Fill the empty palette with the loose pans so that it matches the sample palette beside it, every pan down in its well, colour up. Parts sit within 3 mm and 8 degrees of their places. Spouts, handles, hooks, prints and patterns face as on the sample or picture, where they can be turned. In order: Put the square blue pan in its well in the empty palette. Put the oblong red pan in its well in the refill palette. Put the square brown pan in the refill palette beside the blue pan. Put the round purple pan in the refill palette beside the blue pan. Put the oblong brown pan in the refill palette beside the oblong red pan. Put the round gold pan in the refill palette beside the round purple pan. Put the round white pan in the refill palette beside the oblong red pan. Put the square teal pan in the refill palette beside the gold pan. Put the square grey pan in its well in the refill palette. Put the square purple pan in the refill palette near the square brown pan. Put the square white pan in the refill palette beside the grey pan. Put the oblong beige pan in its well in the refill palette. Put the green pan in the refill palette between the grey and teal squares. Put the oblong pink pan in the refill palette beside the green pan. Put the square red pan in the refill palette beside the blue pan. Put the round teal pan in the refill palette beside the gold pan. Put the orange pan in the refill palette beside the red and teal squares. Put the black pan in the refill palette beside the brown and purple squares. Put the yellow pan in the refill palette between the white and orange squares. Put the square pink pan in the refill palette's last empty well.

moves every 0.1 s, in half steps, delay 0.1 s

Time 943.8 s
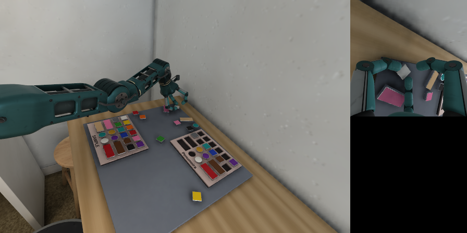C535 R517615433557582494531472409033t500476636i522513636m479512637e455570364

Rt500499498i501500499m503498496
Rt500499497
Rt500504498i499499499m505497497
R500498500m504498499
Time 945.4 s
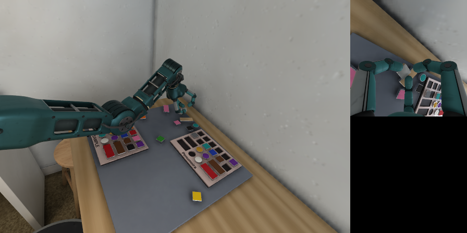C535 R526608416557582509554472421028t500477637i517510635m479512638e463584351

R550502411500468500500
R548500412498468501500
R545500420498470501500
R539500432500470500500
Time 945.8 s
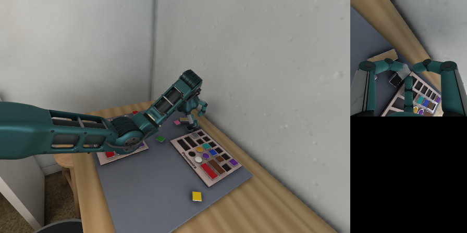C535 R536608397553582523572471437028t500477637i517510635m479512638e472588338

R528502451500476500500
R515504471498484501500
R507514487
R502520496
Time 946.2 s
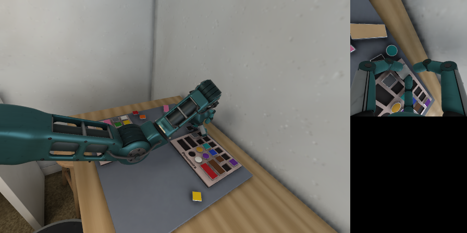C535 R542609387548582532582472450028t500477637i517510635m479512638e478587331

R500520500
R500512500
hold
hold
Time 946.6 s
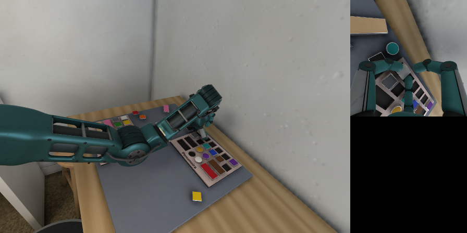C535 R542612386547582532582472451028t500477637i517510635m479512638e478588330

hold
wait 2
R501502502498496501500
R501504502497494502500
R500506500497496502500
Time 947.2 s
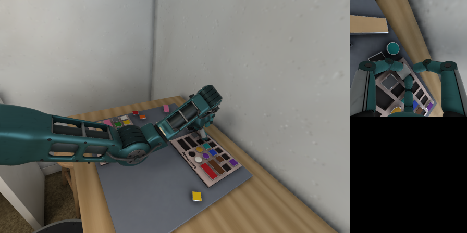C535 R543613386546583532583472453028t500477637i517510635m479512638e478588330

R500508500
R500508500
R500508500
R500506500
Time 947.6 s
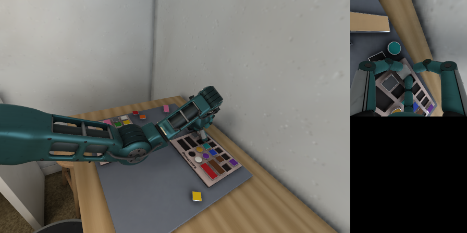C535 R542614386545583532584472454028t500477637i517510635m479512638e478587330

hold
hold
R500500500t500501499m503499499
R500498500t500501500m500500501
R500490500t500499500i501501500m499501500
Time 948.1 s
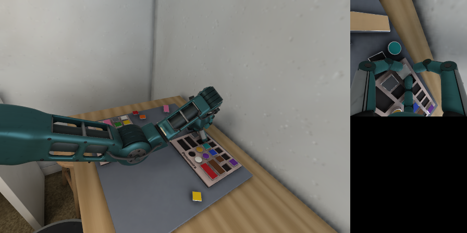C535 R542614386545583532584472454028t500477637i517510635m479512638e478587330

R500482500t500498500i502501500m498501500
R500486500t500497500i503502500m497501499
Rt500495500i506504501m497502499
hold
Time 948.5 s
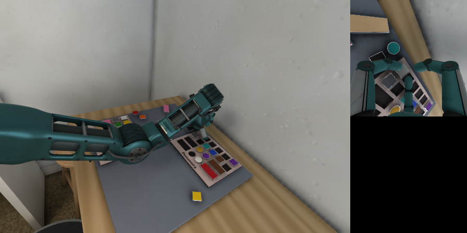C535 R542612386545583532584472454032t500475637i519511635m477513637e478586330

Rt500498499
R500498500
R500492500i501501500
R500478500e500480500
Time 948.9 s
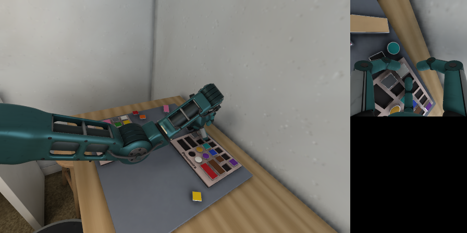C535 R542612386545583532584472454039t500472636i524514636m475514637e479586330

R500464500e500464500
R500452500e500454500
R499448498e503454500
R500452500e503456500
